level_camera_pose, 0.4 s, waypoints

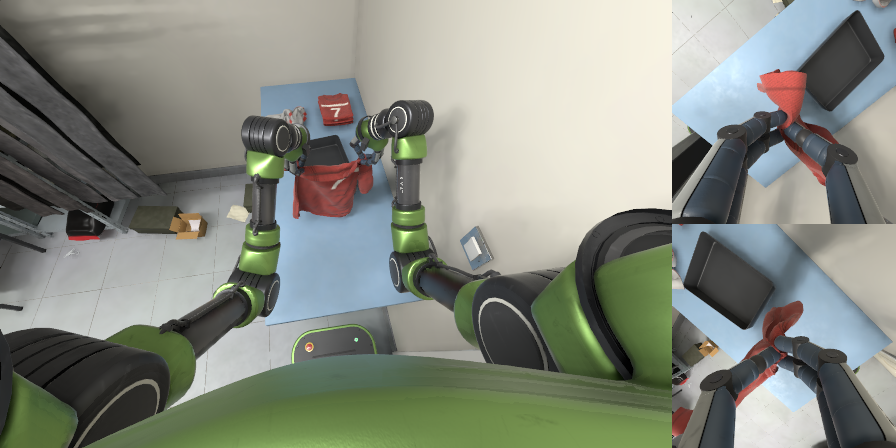R 89 564 521, -3 98 20, 83 14 -54, 0, tips 0 -12 142, 12 -1 144, -12 -1 145. L -108 563 490, -4 98 21, 56 -15 81, 0, tips 0 8 145, 12 -5 147, -12 -5 147. Base. Head -8 62. Camera 1802, 0 88 47, 100 0 0
R522641380497598520583514446000t500500500i500500500m500500500 L473641373496598521556485581000t500500500i500500500m500500500 B500500500 E500500

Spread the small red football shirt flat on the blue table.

R522638380t500523487i500483490m500481488 L473638373t500470481i500524486m500523487
